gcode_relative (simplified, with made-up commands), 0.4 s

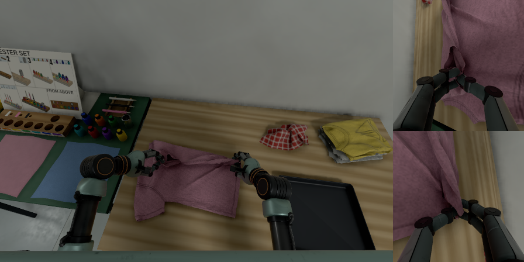R 461 -161 836, 70 23 -68, 72 -22 66, 0, tips 0 -5 142, 12 7 145, -12 5 144. L 442 142 866, 42 -55 -72, -75 23 -62, 0, tips 0 6 143, 12 -6 145, -12 -5 144. Base. Head 0 54. Camera 124 0 1512, 58 0 -81, 0 -100 0

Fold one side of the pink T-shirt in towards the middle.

T1 G91 G1 X-0.7 Y0.2 Z-0.4
T2 G91 G1 X5.4 Y-2.1 Z-12.0
